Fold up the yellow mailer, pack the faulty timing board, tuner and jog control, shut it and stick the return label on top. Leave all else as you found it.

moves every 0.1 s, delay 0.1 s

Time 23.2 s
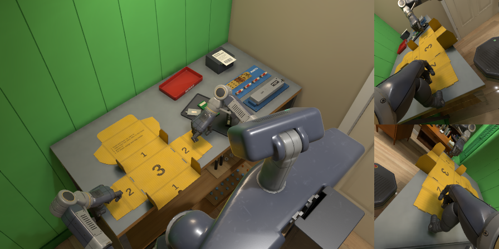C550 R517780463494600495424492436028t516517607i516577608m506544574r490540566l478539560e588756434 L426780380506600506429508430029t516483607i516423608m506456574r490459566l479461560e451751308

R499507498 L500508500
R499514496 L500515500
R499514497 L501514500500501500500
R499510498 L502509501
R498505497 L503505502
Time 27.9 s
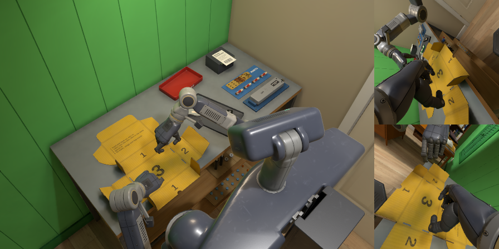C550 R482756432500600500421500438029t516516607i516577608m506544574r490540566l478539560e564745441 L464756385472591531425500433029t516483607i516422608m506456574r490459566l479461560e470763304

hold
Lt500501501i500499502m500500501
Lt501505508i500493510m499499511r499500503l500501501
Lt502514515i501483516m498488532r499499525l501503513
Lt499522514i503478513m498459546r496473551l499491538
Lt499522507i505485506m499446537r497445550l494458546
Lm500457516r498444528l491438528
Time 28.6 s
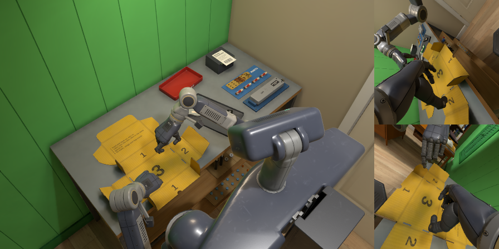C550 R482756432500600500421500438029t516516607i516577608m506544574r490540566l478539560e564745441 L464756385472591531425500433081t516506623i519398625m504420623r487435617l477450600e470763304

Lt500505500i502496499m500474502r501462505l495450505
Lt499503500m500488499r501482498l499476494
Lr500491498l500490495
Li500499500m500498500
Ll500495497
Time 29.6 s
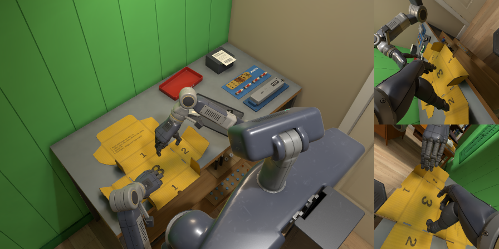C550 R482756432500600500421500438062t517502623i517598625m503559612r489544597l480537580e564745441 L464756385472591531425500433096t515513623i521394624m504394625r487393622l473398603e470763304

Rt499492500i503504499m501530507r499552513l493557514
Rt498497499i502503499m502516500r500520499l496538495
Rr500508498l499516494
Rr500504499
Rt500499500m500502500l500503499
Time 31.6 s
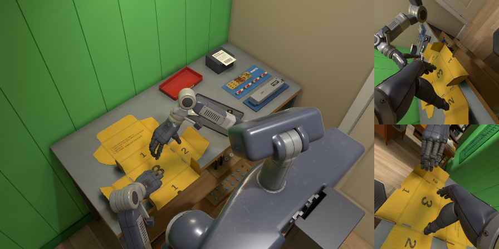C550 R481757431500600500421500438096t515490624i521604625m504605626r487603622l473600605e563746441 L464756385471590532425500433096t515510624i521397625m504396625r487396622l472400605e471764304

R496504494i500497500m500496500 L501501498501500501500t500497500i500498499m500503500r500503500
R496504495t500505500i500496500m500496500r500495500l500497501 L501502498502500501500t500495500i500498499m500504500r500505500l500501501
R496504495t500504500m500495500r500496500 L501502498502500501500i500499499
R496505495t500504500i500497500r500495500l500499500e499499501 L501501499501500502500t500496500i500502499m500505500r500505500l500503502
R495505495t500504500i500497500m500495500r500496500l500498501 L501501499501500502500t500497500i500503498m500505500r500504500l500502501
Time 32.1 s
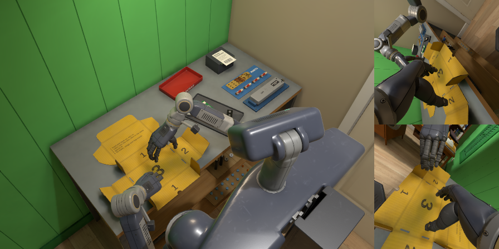C550 R478759428500600500421500438085t515498625i521596626m504599625r487597622l473596606e562746440 L464757384469589535425501433084t515502624i521404627m504401626r487403622l472403606e476766303

R496504495t500504500i500497500m500495500r500495500l500496502 L501502498t500495500m500505500r500505500l500504502
R496504494t500504500i500497500m500495500r500496500 L501502498502500501500i501491498m500505500r500504500l500503501
R496505494t500504500i500497500m500495500r500495500l500494502 L501502498t500496500i501488499m500505500r500505500l500504501
R496505494i500497500m500495500r500496500 L501502498501500502500t500496500m500505500l500503501
R496506494t500503500i500497500m500495500r500495500l500495501 L501502499501500502500t500498500i500503500m499500500r500499500l500499500
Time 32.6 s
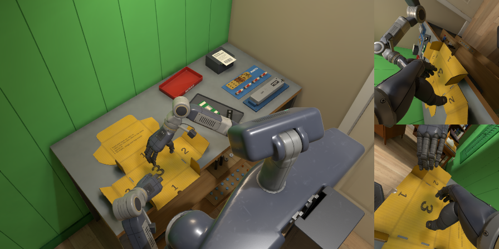C550 R475762425500600500421500438071t515504625i521590626m504590625r488589622l472590609e561747439 L464758383467587537425500433077t515496625i521397625m504410625r487411622l472409608e481768303

R496508495t500503500i500497500m500495500r500496500 L501502499502500501500t500493500i499507501m499500500r500498500
R496510495t500503500i500493500m500495500r500495500l500495500 L500502498502500501500t500496500i500504500m500505500r500505500l500506501
R496515495t500503500i500496500m500495500r500496500 L501502498t500496500i500503498m500505500r500505500l500505501
R496521495t500504500i500496500m500496500 L501502498501500501500t500497500m500505500r500505500l500505500
R498531496i500496500 L501503498501500502500t500497500i500503498m500505500r500505500l500504500
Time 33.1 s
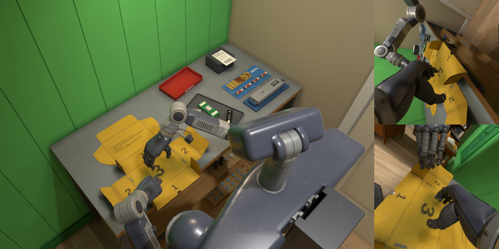C550 R472769423500600500421500438060t515508625i521584626m504583626r488582622l472583609e560750436 L463759383465585539425500433063t515490625i521408627m504415626r488415622l472414609e486770304

R499538499t500504500 L501503499501500502500t500497500i500508499m500505500r500505500l500504500
R501532500t500503500i500499500m500498500 L501503499501500501500t500497500i500511500m500505500r500505500l500505500
R501520500t500509499i500497499m500497499 L501504499501500501500t500497500i500511500m500505500r500505500l500504500
R502511500t499501500i500501500m499500500 L501505498501500501500t500497500i500511500m500505500r500505500l500504500
L500505499501500501500t500493500m500506500r500505500l500505500
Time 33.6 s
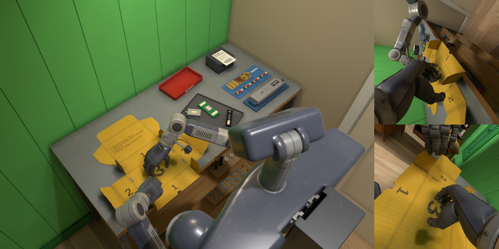C550 R471781422499600500421500438053t515512624i521580625m504579625r488581622l472583609e562754432 L464761382463583541425500433048t515485625i521420626m504423626r488422622l472421609e494771306

R501511500t500501500 L499507500501500501500t500496500i500505500m500506500r500505500
Rt500502500m500502500 L499509499t500493500i500506500m500506500r500505500l500505500
Rt499502500 L500512499t500496500m500505500r500505500l500505500
Rt499503500 L500516500t500496500i500506500m500506500r500505500l500505500
L500518500t500495500i500506500m500506500r500505500l500505500
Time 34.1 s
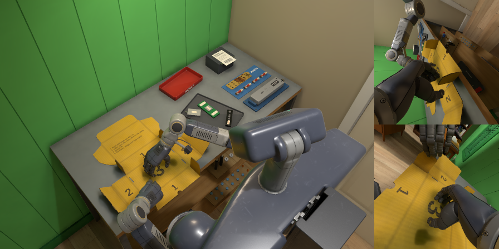C550 R471781422499600500421500438053t516512624i521580625m504580625r488581622l472583609e562754433 L463765382462582543425500433032t515478625i521430626m504431626r488430622l472428609e503773310

Rm500501501 L500517500t500495500i500506500m500506500r500505500l500505500
L500511500t500495500i500506500m500506500r500505500l500506500e522497518
Rt499503501m500500501 Lt500495500i500506500m500506500r500505500l501506500e511498510
Rt499504501 Lt500495500i500506500m500506500r500505500l501506500
L500500500500500500500t500495500i500506500m500506500r500505500l500506500
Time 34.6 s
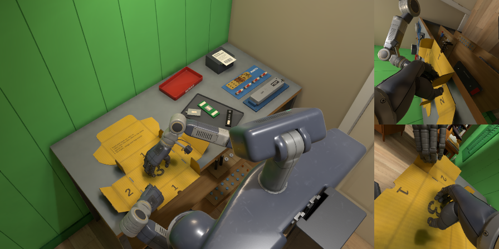C550 R471781422499600500421499438053t515512624i521580625m504581625r488581622l472583609e562753432 L464772382462582543425500433014t515470625i521440626m504441626r488438622l472437609e516772319

Lt500495500i500506500m500506500r500505500l500505500
Rt498504500 Lt500494500i500507500m500505500r500505500l500506500
Lt500494499r500505500l500505500
Lt500497499i500503499m500502499r500506500l500505500
Rt498505499 Lt500492497i500506497m500502498r500508500l500506500
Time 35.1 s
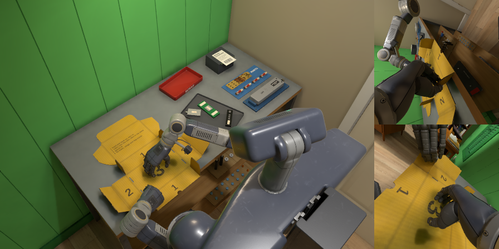C550 R471781422500600500421500438053t515512625i521580625m504581625r488581622l472583609e562753433 L464772382462582543425500433001t516464625i521447626m504449626r488446622l472446610e516772319

Lt501486495i499509496m501504498
L499500500t501483494i499511496m501504498
L499500501i499511496
Ri500501500 Li499512496m500505498
Rt498506500 Lr501503498
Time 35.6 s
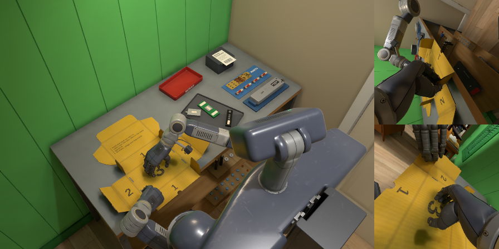C550 R471781422499600500421499438053t515512624i521580625m504581625r488581622l472583609e562754432 L464772382462582543425500433000t516462624i521447626m504450625r487453622l472451610e515772319

L498501500
Rm500499500
L497500502499500499500m500504498r500501500
L495499506495500495500
Rm500498501 L493498509491500492500e425497454
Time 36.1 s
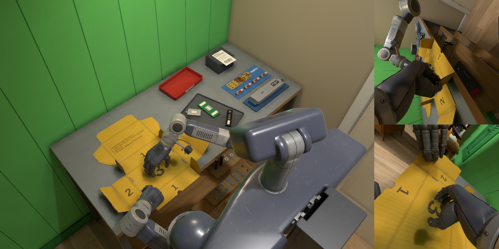C550 R472781422499600500421500439053t515513624i521581625m504582625r488581622l472583609e562753432 L463772383463583542425500433000t516462624i521448626m504450625r488453622l472451610e506773311

L490498511489500490500e418487467
Rt498506500i501500501m501498501 L489497516489499489500e421479484
Rt498507500 L487499518488499489500e430475498
L486501519488500489500
Ri501501500 L488503517490500490500
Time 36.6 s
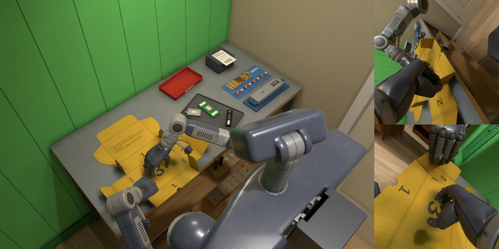C550 R471781422499600500421499439053t515513624i521580626m504581626r488581622l472583609e562754432 L460770388480596522425500434000t516462624i521449626m504450625r488453622l472451610e467762305

L490504513492499492500
Rt498507500 L492505511493499494500
Ri500501500 L491506512493500494500i499509496r501503498
Rm500498500 L489510514493500494500
L488514516494500495500
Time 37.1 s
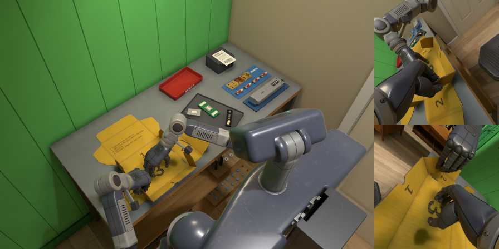C550 R471781422499600501421500439053t515513625i521580626m504581626r488581622l472583609e562754433 L456771393494600506425500433000t517462624i521449626m504450625r488453622l472451610e456755313

Ri500501500 L488516515494500495500
L490516512495500495500t499489497i500506498m501503499r500501500
L494511506t500498499i500501499m500501499r500499500
L497503502t500501500i500499500m500500499r500498501l500499500
L498497502t500503500i500498500m500498499r500496500l500497500
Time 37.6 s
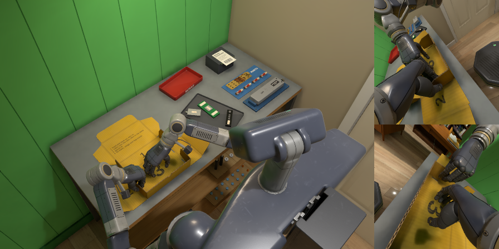C550 R471781422500600500421500439053t515513625i521580625m504581625r488581622l472583609e562754433 L452776399502600498425500434000t517463624i521448626m504449626r488454621l472451610e452752318

Rt497507499 L497492504t499501500i499500500m500499500r500498500l500499500
L494490507t500501500i500499500m500498500r500498500l500498500
L489489511t499505500i500492500m500491500r500489501l500490500
L482489517501500501500t499513500i501487500m500488500r500484501l500481500
Rm500498500 L477490522t499504500i501494500m500493500r499490500l500490500
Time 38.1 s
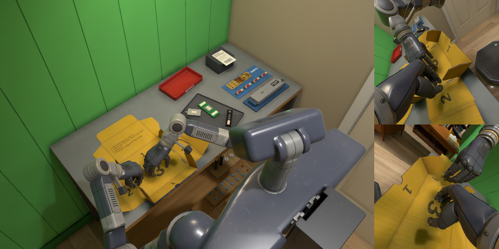C550 R471781422499600500421500439053t515513624i521580625m504581625r488581622l472583609e562754433 L449772402501600498425500433005t516466624i520445626m504446625r488449621l472447609e449749321

Ri499501500 L473493526501500501500t499507500i500491500m500491500r499489500l500491500
Rt497508499 L473497527t500502500i500496500m500495500r500494500l501495500e488476524
L476501525t500501500i500496500r500495500e491479523
L479505523t500492500i500506500m500504500r500505500l500506500e495482523
Rt498507500 L480507522t500493500i500506500r500505500l500505500
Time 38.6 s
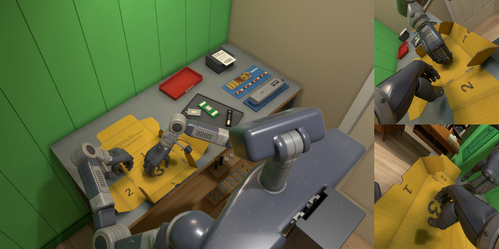C550 R471781422499600500421499438051t514514624i521580625m504581625r488581622l472583609e562754432 L435770416501600499425500434026t515474624i521433626m504433625r488432622l473431610e443736336

Rm500498501 L483506519t500494500i500506500m500505500r500505500l500506499
L491504510t500495500i500506500m500504500r500505500l500507499
Rt499504501 L497501503i500506500m500504500r500505500
Rt500504501 Lt500496500i500507500m500505500r500505500l500505500
Rt500503501 Lt500495500i500507499m500505500r500506500l501504500
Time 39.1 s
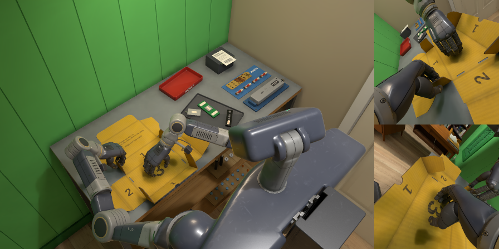C550 R471781422499600500421500438050t514516624i520581625m504580625r488581622l472583609e562754433 L429772423500600500425500433007t515465624i521443626m504441625r487442622l472442609e442731342

Rt500503500i500501501 Lm500505500r500505500l501504500
Rt500502500i501501501 Lt499499500i500502500m500505500r500505500l500504500
Lt499500499m500505500
Rt501501500 Lt500493497i500504498m500500499r500505500l500504500
Rm500499500 L500501500t501485495i499507497m501500499
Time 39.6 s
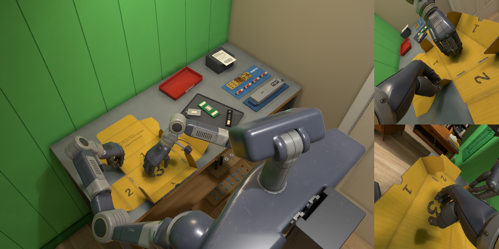C550 R471781422499600500421500438050t514516625i521581626m504580626r488581622l472583609e562754433 L429772423500600500425500433001t515464625i521448626m504448626r487448622l472447609e442731342

Lt502479493i499509496m501501498r501503498
Rt501500500 L503500497503500503500t503476491i499511495m501504498r501505497
Ri500501500m499500500 L506498492507500507500i499512495m500504498r501506497
Rt501499500 L509497489510500509500r501506497
Rm500501500 L511498488510499509500
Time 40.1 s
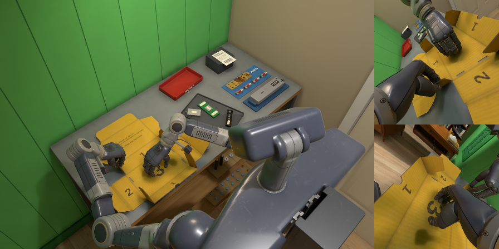C550 R471781422499600500421499438050t515515624i521581626m504579625r488581622l472583609e562754433 L430771421493599507425500434000t515461624i520448625m504447624r487448622l472450609e443738334

Rt501498500i500501499 L513499488510499509500
L514500487510500509500
L514501487510500509500
Rm499502500 L515503488510500509500e517522474
Rt500498501i499500501m499502501 L516505488510501509500
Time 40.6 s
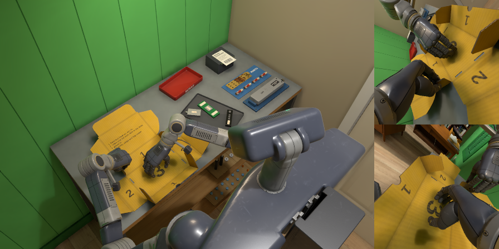C550 R471781422500600500422500438050t515515624i522581625m504579625r488581622l472583609e562754433 L434769416475593527426500433000t514461624i520448625m504447624r487449622l472450609e451750320

Rt500497501 L516507487510501509500
Rm500502501 L515510487509500508500t505478491r501504498
L514512488507500507500
Rt500496501i499500500m500503501 L512513489505500505500t507477491i500512495
L510515490503500503500
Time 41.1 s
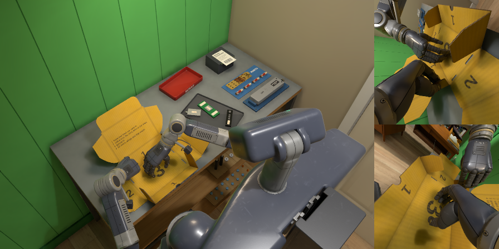C550 R471781422499600500421500438050t515515624i521581625m504580625r488581622l472583609e562754433 L441771411461581544425500433000t512461624i520448625m504448624r487448621l472450609e466762309

Rt500495501 L509516491502500502500
Ri500499500 L508517493502500502500t509477491r501503499
L505514496
Rt500494500
hold
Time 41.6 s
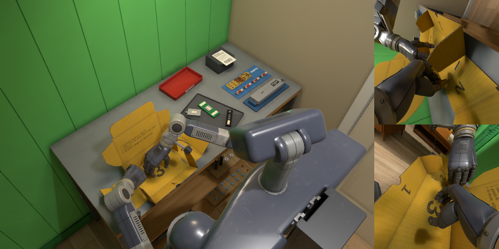C550 R471781422500600501421500438050t515515625i521581625m504580625r488581622l472583609e562754433 L444775407456576549425500433000t513461624i521448625m504448624r488448622l472450609e476767306

Rt501493500
Rm500504501 L499506500t509479491m500502499
L498509501498499498500t509482493i499510496
Rt501493501 L497512502497499497500t509484494i499509496m500501500r500503499
L496514503496499496500t509485494
